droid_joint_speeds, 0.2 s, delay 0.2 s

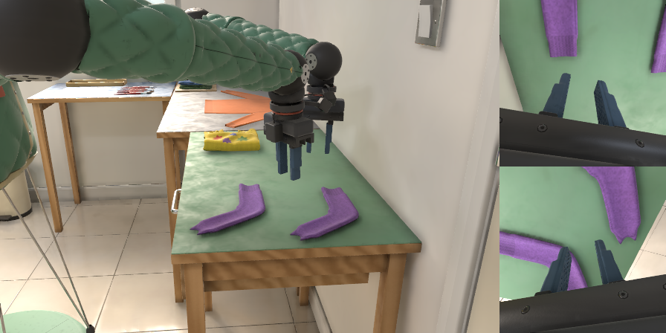R joints 107 44 -113 100 98 -74 25, 819 -220 890, 6 3 -100, 48 -88 0, 33. L joints 97 14 -101 72 102 -80 -48, 916 -72 891, -1 -6 -100, -97 25 0, 33. Torso joints 554. Base. Camera 671 -1067 1220, 7 93 -35, 100 -8 0

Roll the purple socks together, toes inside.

[-0.08, 0.02, 0.02, -0.15, 0.01, 0.01, -0.27, 0.70, -0.05, -0.16, -0.01, -0.22, -0.01, 0.01, 0.20, 0.70, -0.002, 0.000, 0.000, 0.00]
